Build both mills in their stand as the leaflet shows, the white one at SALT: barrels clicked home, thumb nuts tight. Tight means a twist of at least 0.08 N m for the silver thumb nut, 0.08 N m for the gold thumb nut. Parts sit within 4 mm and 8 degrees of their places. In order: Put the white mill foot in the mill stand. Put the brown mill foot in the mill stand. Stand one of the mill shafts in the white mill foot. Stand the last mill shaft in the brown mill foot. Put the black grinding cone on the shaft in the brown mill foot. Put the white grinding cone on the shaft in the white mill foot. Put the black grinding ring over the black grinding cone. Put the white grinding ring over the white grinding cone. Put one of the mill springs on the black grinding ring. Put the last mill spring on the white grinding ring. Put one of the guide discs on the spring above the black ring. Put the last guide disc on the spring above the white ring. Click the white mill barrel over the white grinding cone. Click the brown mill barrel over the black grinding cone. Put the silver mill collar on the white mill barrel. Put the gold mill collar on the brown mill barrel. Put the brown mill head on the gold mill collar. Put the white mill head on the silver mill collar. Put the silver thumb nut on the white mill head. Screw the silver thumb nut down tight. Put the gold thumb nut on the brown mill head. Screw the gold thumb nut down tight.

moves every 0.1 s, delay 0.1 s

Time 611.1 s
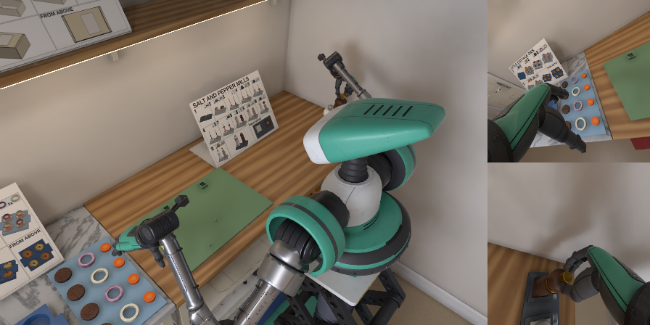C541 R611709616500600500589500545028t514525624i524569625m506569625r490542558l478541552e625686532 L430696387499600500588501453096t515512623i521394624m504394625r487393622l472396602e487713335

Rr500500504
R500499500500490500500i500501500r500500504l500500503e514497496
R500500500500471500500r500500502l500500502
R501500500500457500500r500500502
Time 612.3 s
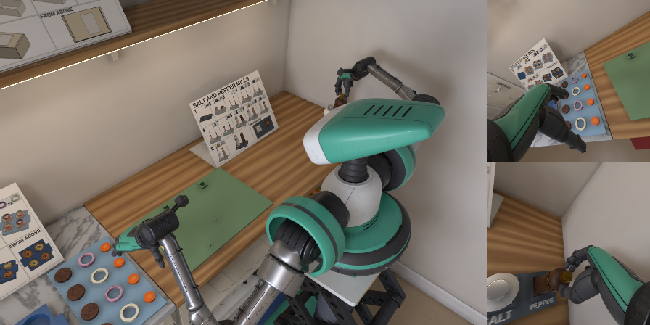C541 R610709616501600499462501592033t514522624i524571625m507571625r490541566l479539559e653669517 L430696387499600500588501453096t515512623i521394624m504394625r487393622l472396602e487713335

R500500500500451501500
R499501500500461501500
R498502499500480501500
hold
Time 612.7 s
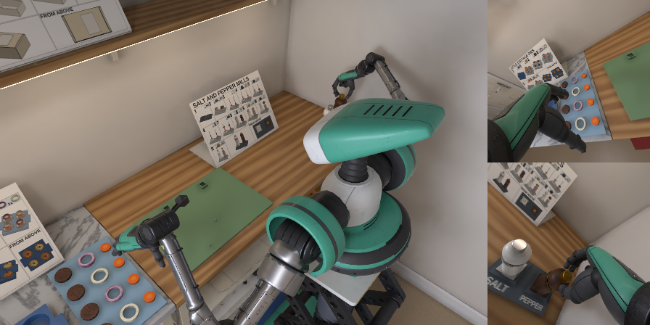C541 R610709616499600500416499554033t514522624i524571625m507571625r490541566l479539559e644679524 L430696387499600500588501453096t515512623i521394624m504394625r487393622l472396602e487713335

hold
hold
Rt501504500i500496500m500496500
hold
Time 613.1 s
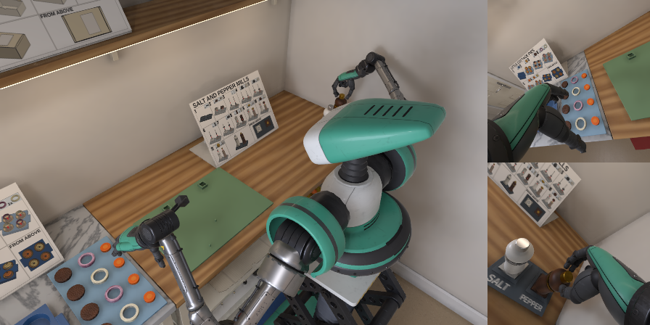C541 R610709616500600500415500553033t514523624i524571625m507571625r490541566l479539559e643680525 L430696387499600500588501453096t515512623i521394624m504394625r487393622l472396602e487713335

Rm500496500
Rt500503500i500496500m500496500
Rt500503500m500496500
Rt500503500i500496500m500496500
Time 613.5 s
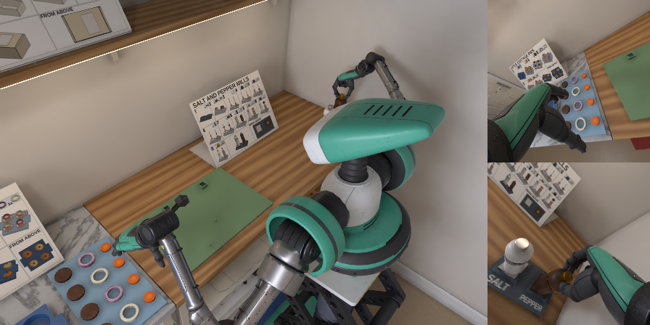C541 R610709616500600500416500554023t515527624i524566625m507565625r490541566l479539559e643680525 L430696387499600500588501453096t515512623i521394624m504394625r487393622l472396602e487713335

Rt500503500
Rt500505499m500498499r500500499
Rt501514496i499495498m499494497r500500497l500500498
Rt502519494i499492497m499491496
R501499501500510500500t501516495m499492497r500500497l501500497
R501498501500529499500i499492498m500491497r500500497
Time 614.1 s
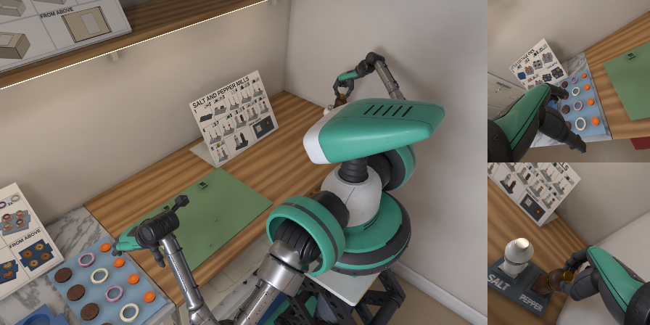C541 R610709616500600500416500554017t515531624i524563625m506563625r490540564l479540558e643680525 L430696387499600500588501453096t515512623i521394624m504394625r487393622l472396602e487713335

R500499500500543499500t501514496i499493498m500492497l501501498
R499499499501548500500r500500497l500500498e523474482
R499499500501549500500t502515495l500500498
R500499501501549500500t502516495m500491497r500501497l500500498
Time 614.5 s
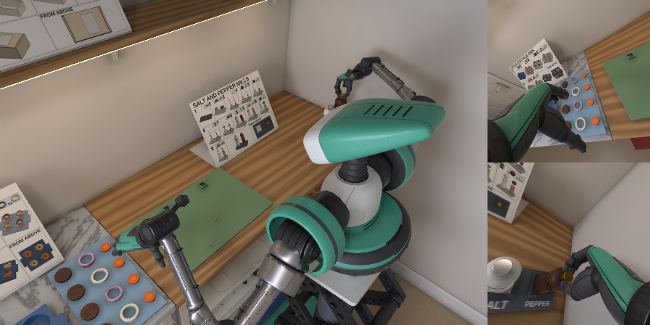C541 R610709616501600499454501589017t515531624i524562625m506563625r490540561l479540555e653671518 L430696387499600500588501453096t515512623i521394624m504394625r487393622l472396602e487713335

R500500502501549500500i498493498r500501497l500501498
R500499502501549500500l500501498
R501499501500549500500t502514496i499494499r500501498l500501498
R501500500500549499500
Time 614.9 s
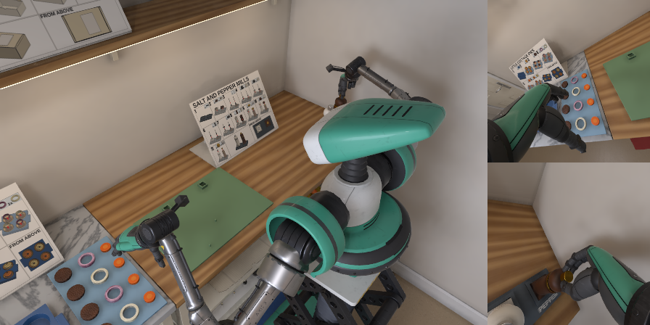C541 R610709616500600500522500597016t515531624i523562625m506563625r490541557l479541552e650675521 L430696387499600500588501453096t515512623i521394624m504394625r487393622l472396602e487713335

R501500499500549499500t502512497m499492497r500501499l500501499
R500500499499549499500t502511497i499495498m499493497r499501499
R499500498499539499500t502510498i499497499m500494498
R498500498499520499500t501509498
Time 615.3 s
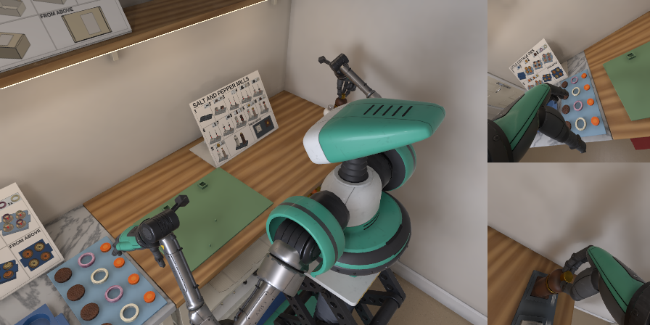C541 R611709617499600501580500560017t515530624i524561625m506563625r490542556l478542551e632686530 L430696387499600500588501453096t515512623i521394624m504394625r487393622l472396602e487713335

Rt501507498i500498499m500495498r500501500
Rt501506498i500499499m500496498
R501500499t501505499r500500501l501499501
Rt500503499i500499500m500498499
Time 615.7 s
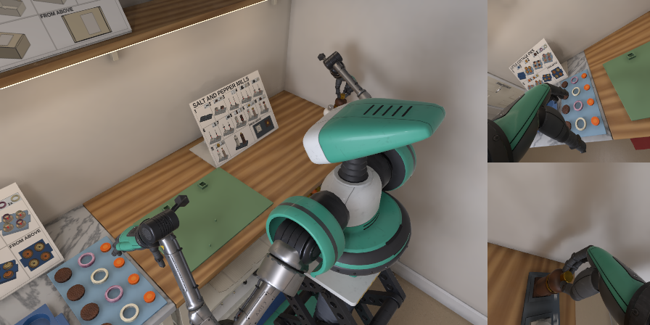C541 R611709617500600500589500545018t515530624i524562625m506563625r490543556l478542551e625686532 L430696387499600500588501453096t515512623i521394624m504394625r487393622l472396602e487713335

Rt500501500i500500501m500500501r500500499l500501500
Rt500499500i500501500m500501500r500500499l500501499
Rt500499500i500502500m500502500
Rt500498500i500502500
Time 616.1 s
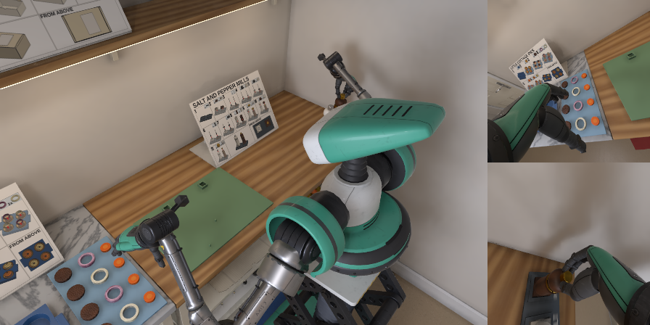C541 R611709616500600500589500545020t515528624i524563625m506564626r490543556l478542551e625686532 L430696387499600500588501453096t515512623i521394624m504394625r487393622l472396602e487713335

Rt500498500i500503500m500503500
Rt500494500i500507500m500506500r500500503l500500502
Rr500499504l501498505
Rt500497500r500498507l501497506
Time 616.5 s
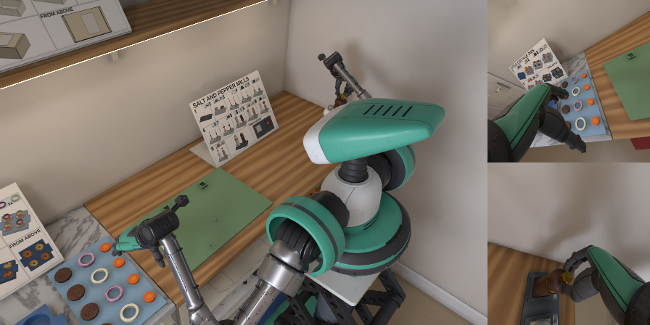C541 R611709616500600500589500545027t515525624i524567625m506568626r490542556l478542551e625686532 L430696387499600500588501453096t515512623i521394624m504394625r487393622l472396602e487713335

Rl500499503
R500500500500490500500r500501503l500500502
R500500500500471500500r500500502l500500502
R501500500500457500500r500500502
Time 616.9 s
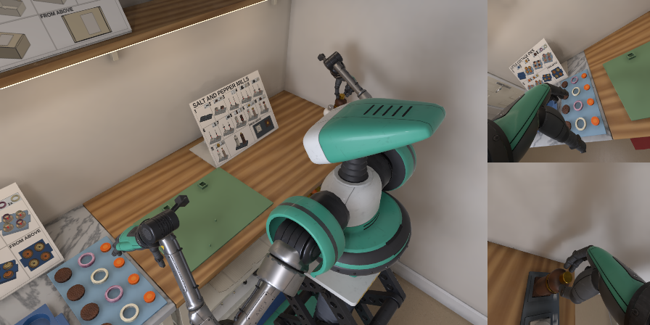C541 R610709617500600500587500549034t515522624i524571625m506571626r490541563l478540556e627686531 L430696387499600500588501453096t515512623i521394624m504394625r487393622l472396602e487713335

R501499499500452501500
R500498499500451501500r500500502l501500501
R499498499500451501500r500499501
R498498500500451501500e527465480
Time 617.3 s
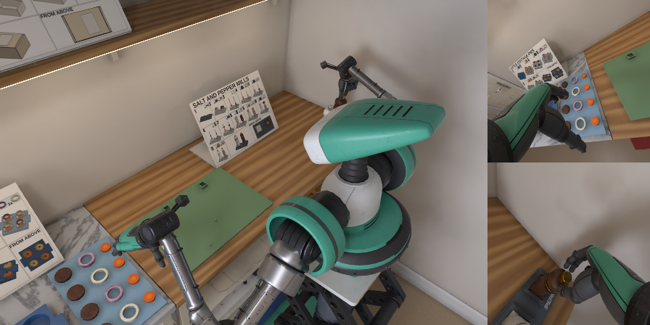C541 R611710616501600500539500592034t515522624i524571625m506571626r490541565l478540558e646679523 L430696387499600500588501453096t515512623i521394624m504394625r487393622l472396602e487713335

R499498500499451501500l500499501
R501498500500451502500
R501500500500452502500
R502499501500452502500
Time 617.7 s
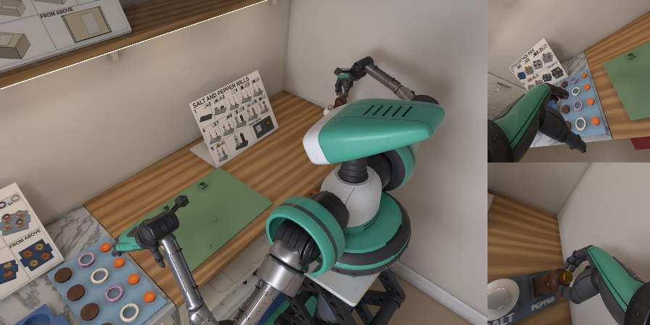C541 R610709616501600499469501595034t515522624i524571625m506571626r490540566l479539559e653670517 L430696387499600500588501453096t515512623i521394624m504394625r487393622l472396602e487713335

R501499500500451501500
R499501499500461501500
R498502499500480501500
hold
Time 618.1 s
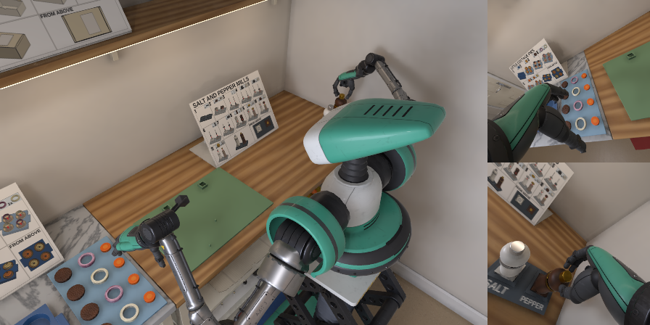C541 R610709616500600500418500557034t515522624i524571625m506571626r490540566l479539560e645679524 L430696387499600500588501453096t515512623i521394624m504394625r487393622l472396602e487713335

hold
hold
hold
hold
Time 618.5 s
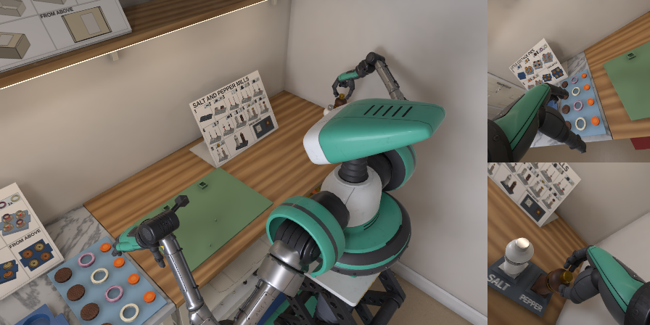C541 R610709616499600500415499553034t515522624i524571625m506571626r490540566l479539560e643680525 L430696387499600500588501453096t515512623i521394624m504394625r487393622l472396602e487713335

hold
Rt500502500i500498500m500496499
Rt500505500i500496500m500494499
Ri500496500m500495500
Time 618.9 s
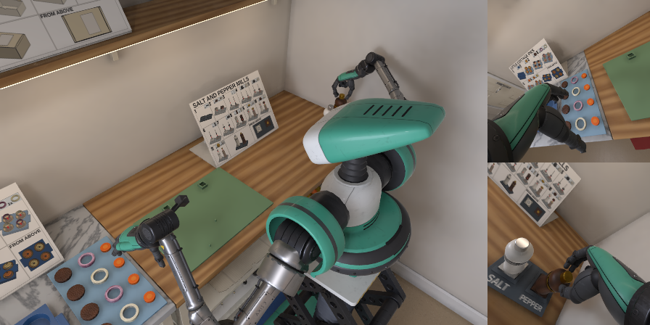C541 R610709616500600500415500553033t515523624i524571625m506570625r490540566l479539560e643680525 L430696387499600500588501453096t515512623i521394624m504394625r487393622l472396602e487713335

Rt500504500i500496500m500496500
Rt500504500i500496500m500496500
Ri500496500m500497500
Rt500504499i499498499m500498499
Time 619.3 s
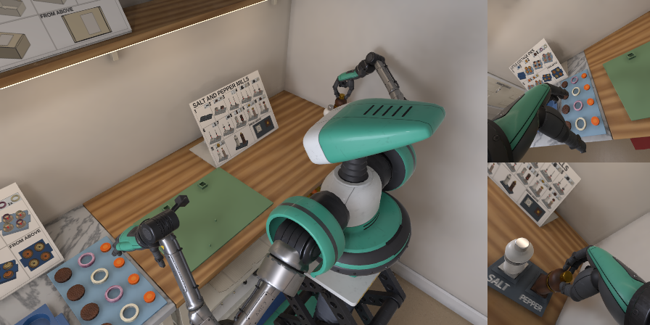C541 R610709616500600500415500553022t515528624i524565625m506564625r490540566l479539560e643680525 L430696387499600500588501453096t515512623i521394624m504394625r487393622l472396602e487713335

Rt501515496i499494498m499493497r500501498l500501498
R500499500500503500500t502521492i498492497m499490495r500500497l501500497
R501499501500520499500t502518494i499493498r500500497l501501497
R501498501500538499500t501513496m500491497r500500497l501501497
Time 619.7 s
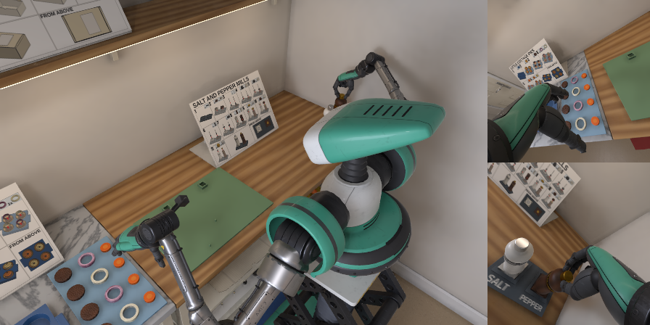C541 R610709616500600500416500555016t515531624i523562624m506564625r490540564l479539558e643679525 L430696387499600500588501453096t515512623i521394624m504394625r487393622l472396602e487713335

R500498499500546500500t501513496r500500497
R499498499501548500500t501515495i499493498m500490496r500500497l500500498
R499499500501549500500t501516495r500500497l500500498
R499499502501549500500l500500498
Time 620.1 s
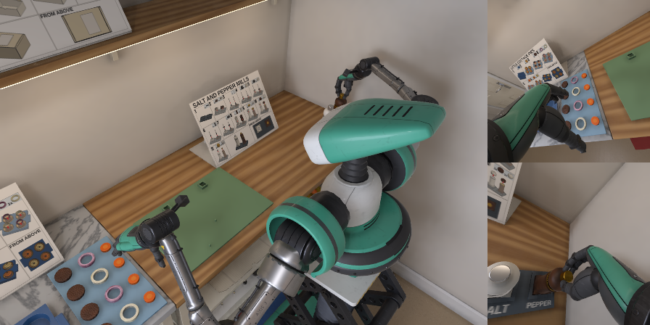C541 R610709616501600499462501593016t516531624i523562624m506563625r490540561l479540555e653669517 L430696387499600500588501453096t515512623i521394624m504394625r487393622l472396602e487713335

R500499502501549500500t500515495r500501497l500501498
R500499501500549500500i499494499m500491497l500501498e475537520
R501499500500549500500
R500499500500549499500t501514496r500501499l500501499
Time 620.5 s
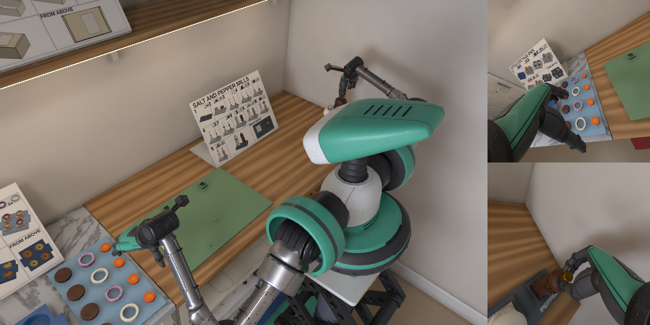C541 R610709616499600500531500595016t515531624i523562624m506563625r490541557l478541552e648677522 L430696387499600500588501453096t515512623i521394624m504394625r487393622l472396602e487713335

R500500499499549499500t501512496i499495498
R498500498499546499500t501511497i499496498m499492497r499501499
R498499498499530498500t500510497m499493497r499501499
Ri500497499r500502499
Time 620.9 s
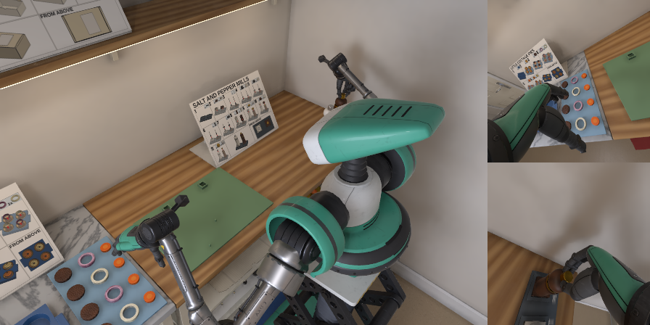C541 R611709617499600501585501553016t515530624i523561624m507563625r490542556l478542551e629687531 L430696387499600500588501453096t515512623i521394624m504394625r487393622l472396602e487713335

Rt500509498i500498500m500494498
Rt500507498i500499500m500495498r500501500
hold
Rt500506499m500496499
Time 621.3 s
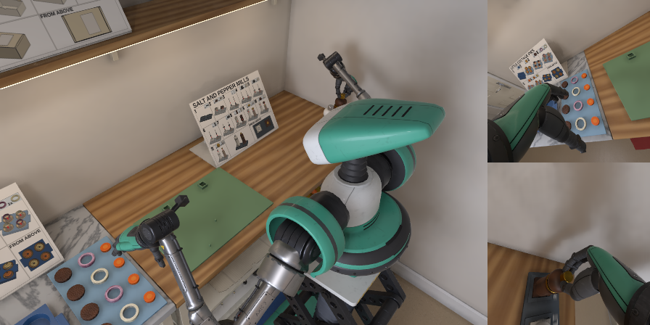C541 R611709616500600500589500545017t515530624i523562625m506563625r490543556l478542551e625687532 L430696387499600500588501453096t515512623i521394624m504394625r487393622l472396602e487713335

Rt500502500i500499500m500499500
Rt500499500i500501500m500501500
Ri500501500
Rt500498500i500502500m500502500
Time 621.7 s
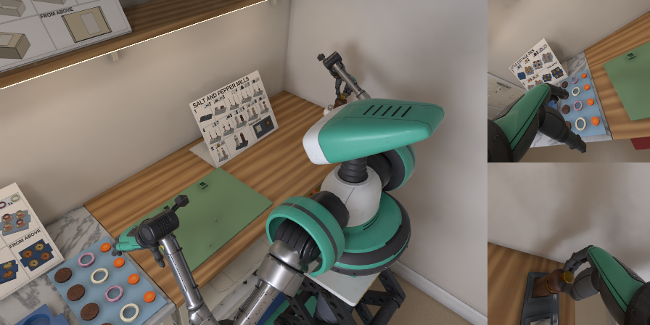C541 R611709617500600500589500545019t515529624i524562625m506564626r490543556l478542551e624687532 L430696387499600500588501453096t515512623i521394624m504394625r487393622l472396602e487713335

Rt500498500i500503500m500502500
Rt500495500i500506500m500506500r500499501l500499501
Rt500495500i500506500r500500503l500500503
Rr500499504l501498505
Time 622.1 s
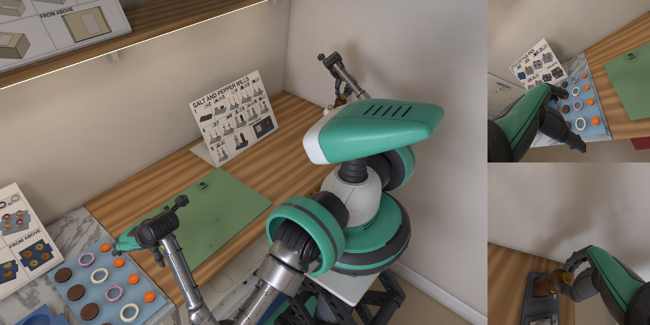C541 R611709616500600500589500545028t515525624i524567625m506569626r490543557l478541552e624687532 L430696387499600500588501453096t515512623i521394624m504394625r487393622l472396602e487713335

Ri500503500r500497505l500499503
R500500500500497500500r500498506l501498505
R500500500500481501500
R501500500500463501500
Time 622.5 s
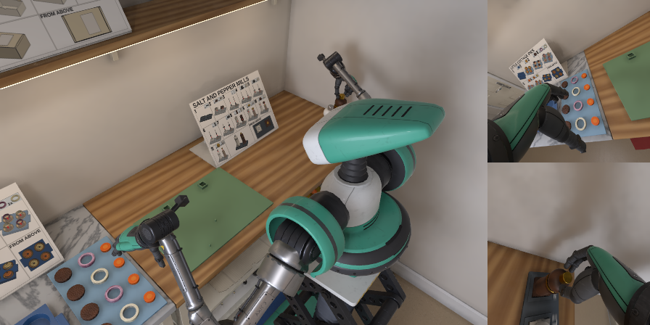C541 R610709617500600500587500549033t514522624i524571625m506571626r490540563l478539557e625687532 L430696387499600500588501453096t515512623i521394624m504394625r487393622l472396602e487713335

R501500500500453501500r500500502l500500501
R500499499500451501500l500500501
R499498499500451501500
R498498499500451501500
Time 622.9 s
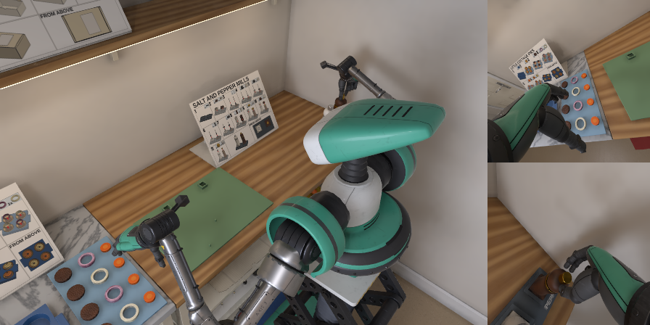C541 R611710616500600500539500592034t515522624i524571625m506571626r490540566l479539559e644682525 L430696387499600500588501453096t515512623i521394624m504394625r487393622l472396602e487713335

R498498499500451501500e522464482
R499498499500451501500
R501499500500451502500
R501501501500451502500
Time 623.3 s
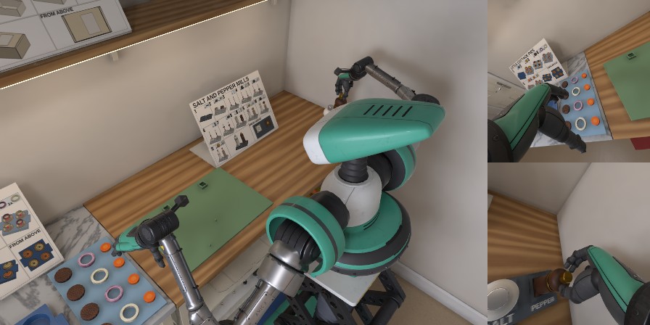C541 R610709616501600500470501595034t515522624i524571625m506571626r490540566l479539560e653669517 L430696387499600500588501453096t515512623i521394624m504394625r487393622l472396602e487713335

R501500501500451501500
R500500500500455501500
R498501499499471501500
R498501499499488500500
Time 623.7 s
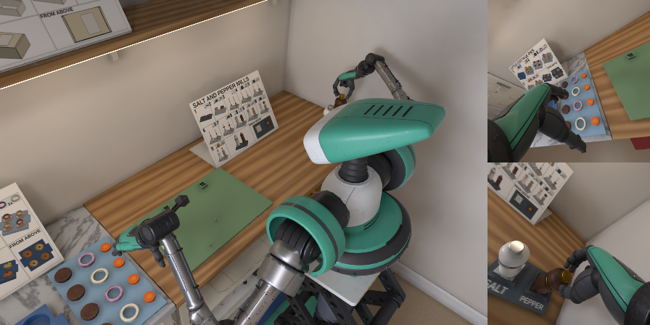C541 R610709616500600500418499557034t514522624i524571625m506571626r490540566l479539560e646678523 L430696387499600500588501453096t515512623i521394624m504394625r487393622l472396602e487713335

hold
R501499499500500500500
R500500499
hold
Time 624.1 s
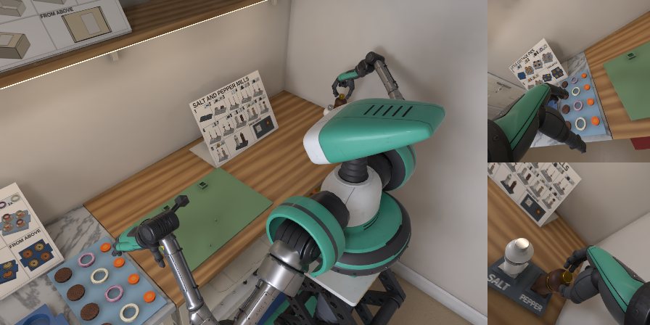C541 R610709616500600500415500553034t514522624i524571625m506571626r490540566l479539560e642680526 L430696387499600500588501453096t515512623i521394624m504394625r487393622l472396602e487713335

hold
hold
hold
Rt501505500i500496500m500494499
Ri500491500
